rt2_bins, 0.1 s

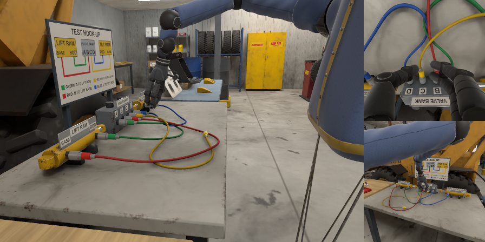R 787 -310 127, 28 -4 -96, 5 100 -2, 26, tips 0 -25 177, 15 24 178, -15 23 178. Base. Camera 332 758 354, 28 -92 -27, -96 -28 -2

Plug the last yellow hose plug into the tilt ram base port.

0 113 133 128 137 115 110 211 128 128 128 128 128 128 128 128 128 128 128 128
